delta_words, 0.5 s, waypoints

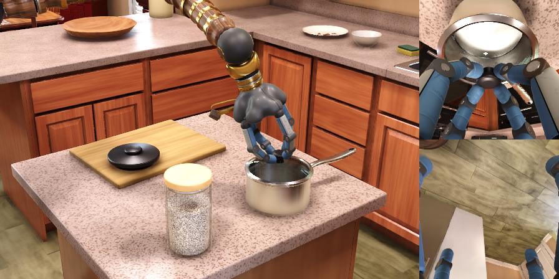R -497 342 641, 10 99 -1, 32 -4 -95, 195, tips 0 -110 179, 109 0 179, 0 109 179, -109 0 179. L 164 572 1209, 38 92 -3, -58 26 77, 29, tips 0 23 178, 24 -1 178, 0 -25 178, -24 0 178. Camera 708, 0 41 91, 100 0 0

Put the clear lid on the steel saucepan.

R right 0 L down 1 tipaway 0 open 13t500508500i508500500m500493500r492500501
